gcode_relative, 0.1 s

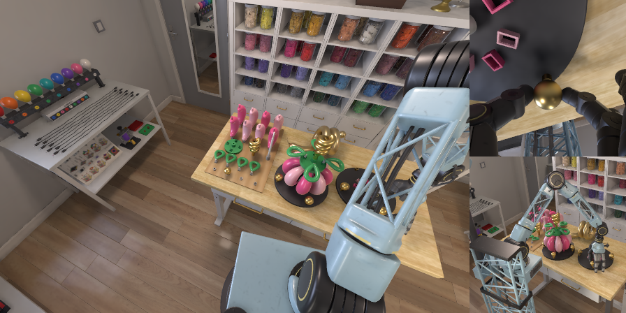R 453 -370 65, -23 12 -97, -63 -77 5, 34, tips 0 -30 175, 30 96 176, 0 27 178, -30 96 176. Base. Camera 13 220 849, 59 14 -79, 22 -97 0

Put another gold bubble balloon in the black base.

G91 G1 X0.0 Y0.0 Z0.0 A0.0 B0.0 C0.0 S35.5
